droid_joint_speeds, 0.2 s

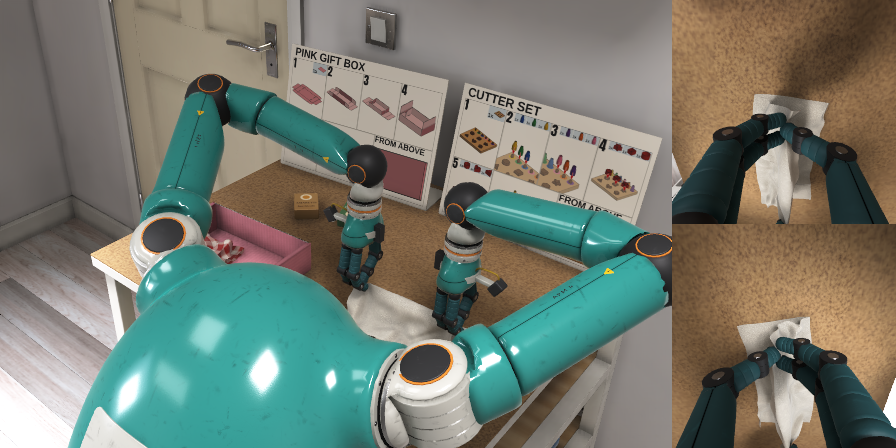R joints 130 61 -85 121 105 -82 -91, 413 -86 72, -1 0 -100, -100 4 1, 0, tips 0 -12 143, 12 -1 144, -12 -2 145. L joints 139 66 -97 122 -72 76 78, 420 114 73, -1 1 -100, 100 -3 -1, 0, tips 0 4 142, 12 -6 145, -12 -6 145. Torso joints 344. Base. Camera -496 -550 897, 67 53 -53, 62 -78 0

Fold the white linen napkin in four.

[-0.11, -0.04, -0.05, -0.10, -0.12, 0.05, -0.06, 1.00, 0.000, 0.000, 0.000, 0.000, 0.000, 0.000, 0.000, 0.000, 0.000, -0.13, -0.07, -0.05, -0.13, -0.12, -0.06, -0.07, 1.00, 0.000, 0.000, 0.000, 0.000, 0.000, 0.000, 0.000, 0.000, 0.000, 0.000, 0.000, 0.000, 0.00]
